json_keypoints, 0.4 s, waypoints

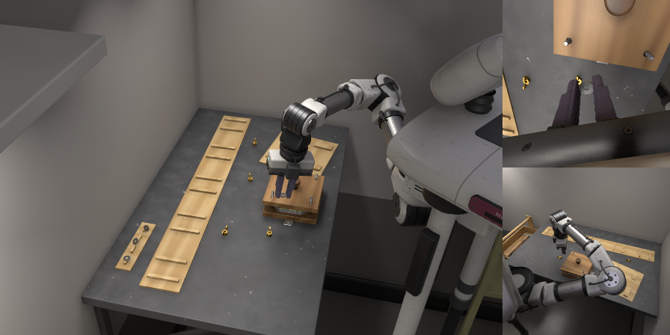R 519 185 110, 8 10 -99, -55 -82 -13, 17. Base. Camera -222 960 987, 60 -53 -60, -66 -75 1
{"arm": {"points": [509.1, 172.1, 228.9, 528.7, 199.8, 112.4, 508.3, 169.2, 107.6]}, "base": [0.0, 0.0, 0.000]}

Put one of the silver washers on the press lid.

{"arm": {"points": [478.7, 102.9, 228.1, 494.9, 129.1, 110.9, 478.3, 100.2, 107.0]}}
